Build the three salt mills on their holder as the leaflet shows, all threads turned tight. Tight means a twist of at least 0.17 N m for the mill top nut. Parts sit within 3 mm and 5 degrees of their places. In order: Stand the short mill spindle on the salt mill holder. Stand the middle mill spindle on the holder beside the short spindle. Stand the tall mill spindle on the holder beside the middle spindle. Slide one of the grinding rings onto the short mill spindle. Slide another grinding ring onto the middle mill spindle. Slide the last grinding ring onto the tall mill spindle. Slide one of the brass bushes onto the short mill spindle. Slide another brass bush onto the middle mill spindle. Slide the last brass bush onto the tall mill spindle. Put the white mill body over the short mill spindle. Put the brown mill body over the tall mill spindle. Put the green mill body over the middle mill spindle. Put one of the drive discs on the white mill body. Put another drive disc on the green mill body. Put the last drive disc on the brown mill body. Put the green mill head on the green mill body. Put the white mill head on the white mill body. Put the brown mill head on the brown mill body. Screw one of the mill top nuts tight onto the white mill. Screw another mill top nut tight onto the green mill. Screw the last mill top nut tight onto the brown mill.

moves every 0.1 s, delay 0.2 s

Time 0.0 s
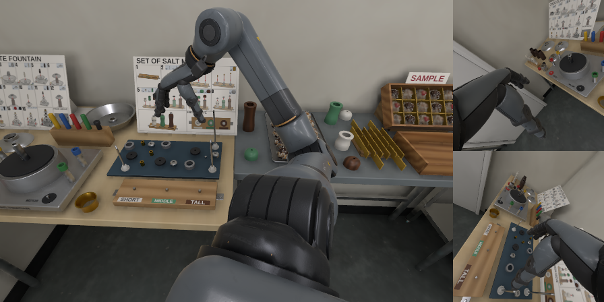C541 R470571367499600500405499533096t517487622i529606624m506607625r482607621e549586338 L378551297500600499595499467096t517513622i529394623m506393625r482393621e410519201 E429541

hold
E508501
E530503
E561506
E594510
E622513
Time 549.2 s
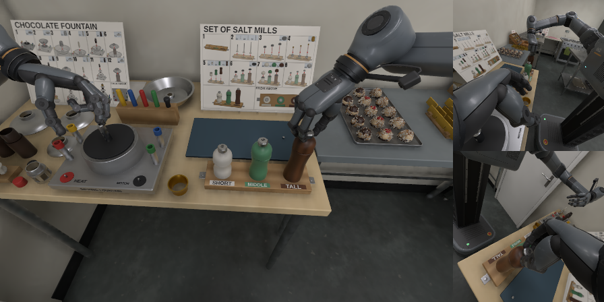C548 R547585339500600500403500475017t517529623i525563625m506562624r486543556e610519278 L427570331531569435410500457056t516490624i527417625m506417624r487460567e380558269 E500549

R499500500501549500500
R499500501501540501500
R499500500501521502500
R500500500500506501500
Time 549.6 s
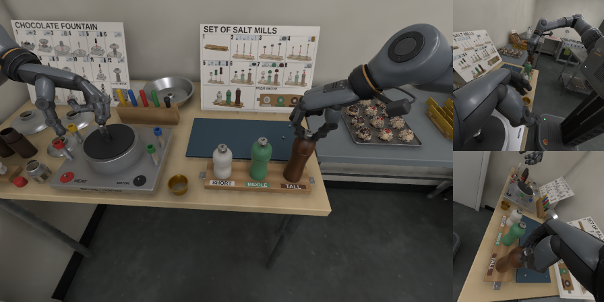C548 R547585339500600500412500548017t517529623i525563625m506562624r486543556e618519262 L427570331531569435410500457056t516490624i527417625m506417624r487460567e380558270 E500549

hold
hold
Rt501507499i500496499m500497499
R500499500t500501500i500499500m500499500
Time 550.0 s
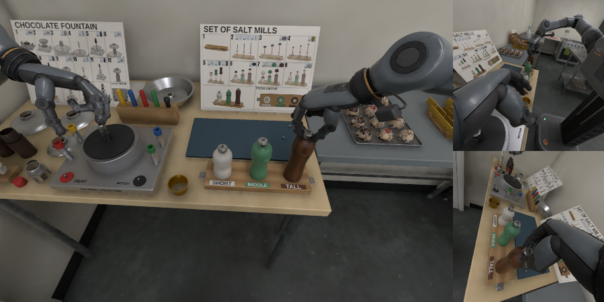C548 R547585339499600501418499558018t517529623i525563625m506562624r486543556e619519258 L427570331531569435410500457056t516490624i527417625m506417624r487460567e380558270 E500549

Rt500499500i500501500m500501500
R500500500500496500500t500499500i500502500m500502500e501504502
R501500500500480500500t500498500i500502500m500502500e500509511
R501500500500462499500t500498500i500503500m500503500
R501501501500452500500t500495500i501506500m500506500r500499503
R500501501500448500500t500497500r500499505
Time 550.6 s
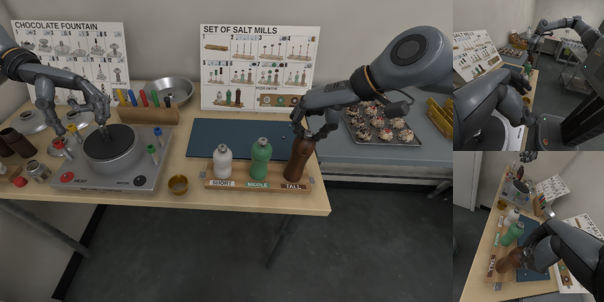C548 R547585339500600500408499540022t517527624i525566625m506564625r486543556e619521260 L427570331531569435410500457056t516490624i527417625m506417624r487460567e380558270 E500549

R500500501500446500500m500504500r500500506
R500500501500446500500i500501500r500499506
R500500501500447500500r500499505e471501540
R500500501501447499500r500499504
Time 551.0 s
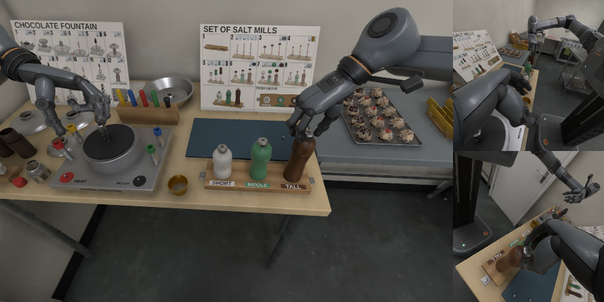C548 R547585339499600500407499463031t517523624i526571625m506570625r487542562e613523276 L427570331531569435410500457056t516490624i527417625m506417624r487460567e380558269 E500549

R500500501501446499500e466495532
R500500500500446499500
R499499501501446498500
R500500501501447498500
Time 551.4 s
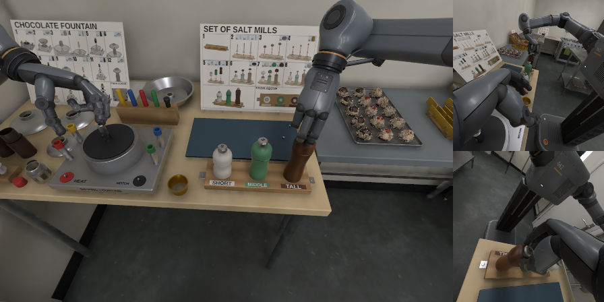C548 R547585340498600500463500407031t517523624i526571625m506570625r487541566e600523291 L427570331531569435410500457056t516490624i527417625m506417624r487460567e380558269 E500549

R500499501501447498500e476485509
R500499501501446499500e477476503
R500499500502446499500e483474497
R500499500502446499500
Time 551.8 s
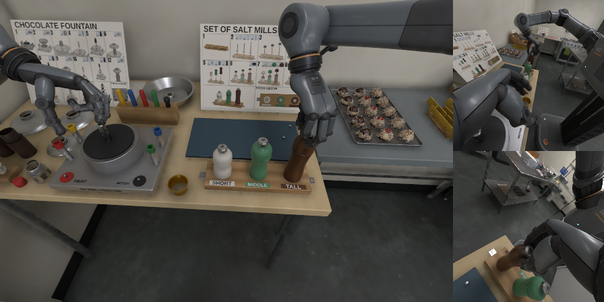C548 R547585340498600500541501409031t517523624i526571625m506570625r487541566e589520298 L427570331531569435410500457056t516490624i527417625m506417624r487460567e380558269 E500549

R500499500502446499500
R500499501501446499500e506484487
R500499501501447499500
R499499499501447499500
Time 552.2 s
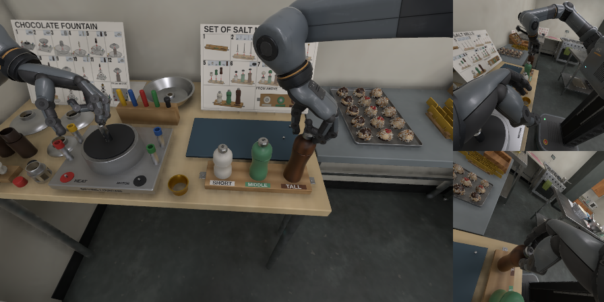C548 R547585340498600500594502467031t517523624i526571625m506570625r487541566e586512296 L427570331531569435410500457056t516490624i527417625m506417624r487460567e380558269 E500549

R499499499501447500500
R500499499501447500500e531496469
R501500499501447500500
R500499498501447500500
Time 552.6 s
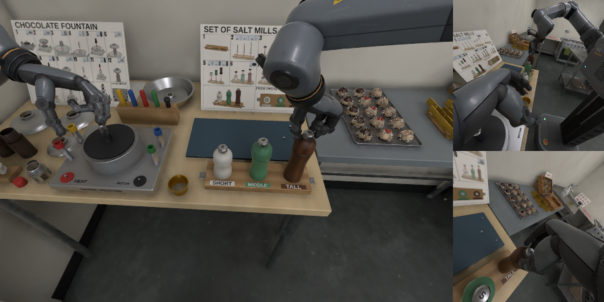C548 R546585340499600500589501545031t517523624i526571625m506570625r487541566e594507287 L427571331532569435410500457056t516490624i527417625m506417624r487460567e380558269 E500549

R500499498501447500500
R501500498500447501500
R502500499500450501500
R502500500500454501500e520517469
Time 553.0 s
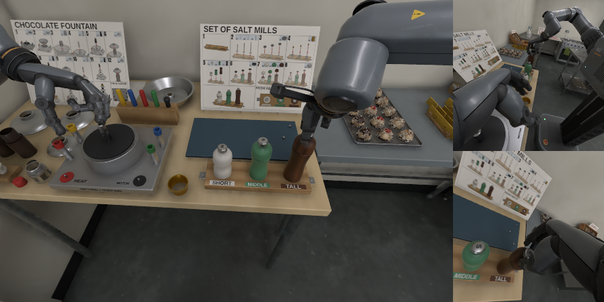C548 R546585339500600500529500596031t517523624i526571625m506570625r487541566e610511271 L427570331532569435410500457056t516490624i527417625m506417624r487460567e380558270 E500549

R501500501501464501500
R501500501501481501500
hold
hold
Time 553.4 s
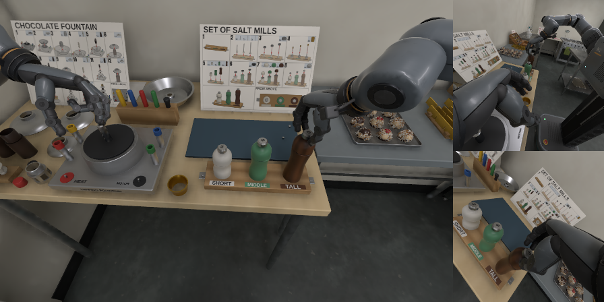C548 R546585339500600501469499595031t517523624i526571625m506570625r487541566e619519258 L427571331531569435410500457056t516490624i527417625m506417624r487460567e379558269 E500549

hold
Rt500505500i499494500m500495500
R500500500500501501500
Rt500505500i499494500m500495500
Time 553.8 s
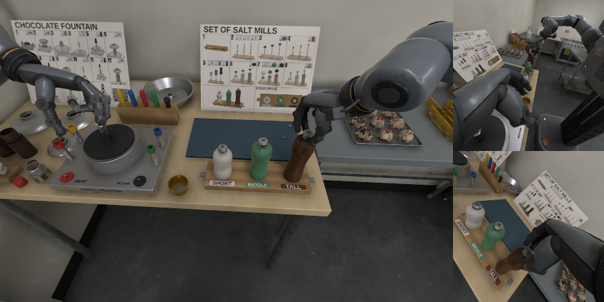C548 R546585339500600501467499595031t517523624i526571625m506570625r487541566e620519257 L427571331531569435410500457056t516490624i527417625m506417624r487460567e380558269 E500549

Rt500500499
Rt500506499i500496499m500497499r500500499
R500500501500501500500t501514496i499493497m500494497r500500497
Rt502523493i499489496m500491496
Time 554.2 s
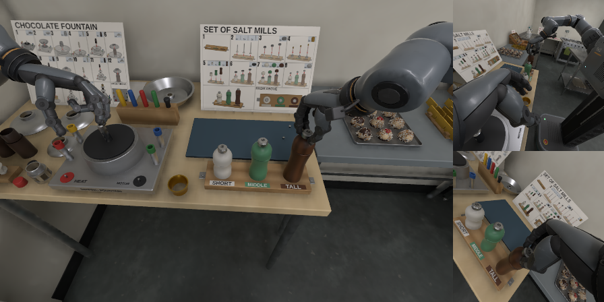C548 R546585339499600501468499595022t517527623i525564625m506565625r487541566e620519257 L427571331531569435410500457056t516490624i527417625m506417624r487460567e380558270 E500549

R500500500499503500500r500500497
R500500500499518500500t503521493i499489497m500491496r500500497
R499500500500535500500
R498500501500545499500t503519494m500491497r500500497e480479529
